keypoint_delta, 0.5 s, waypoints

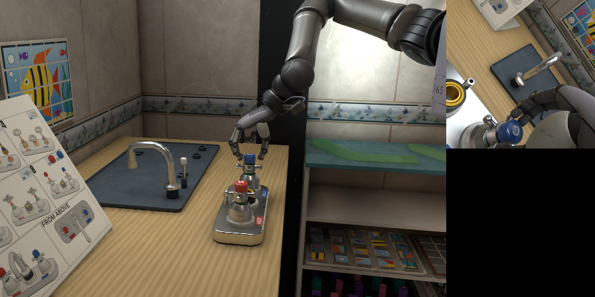R 63 284 883, 1 100 0, -100 1 10, 32, tips 13 17 104, 20 62 105, 5 62 105, -8 34 55. Base. Camera 396, 0 29 96, 100 -1 0

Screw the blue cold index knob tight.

R500502501489500524504498477t500500500i500499501m500499501r500500500
